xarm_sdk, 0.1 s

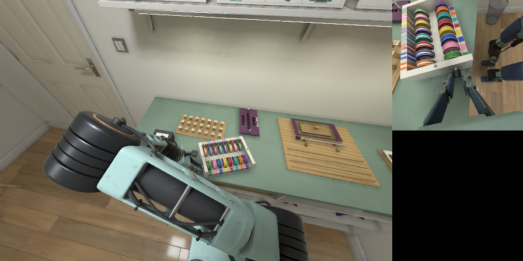R 315 211 848, 19 -47 -86, -93 -37 0, 21. Base. Camera -6 151 1563, 62 13 -78, 20 -98 0
arm.set_servo_cartesian([315.0, 210.8, 847.5, 179.8, -30.6, -68.0])
arm.set_gripper_position(126)
base.move(0.0, 0.0, 0.0)

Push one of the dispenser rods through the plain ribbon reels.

arm.set_servo_cartesian([317.2, 205.1, 847.5, 179.8, -30.6, -67.9])
arm.set_gripper_position(0)
base.move(0.0, -0.2, 0.0)
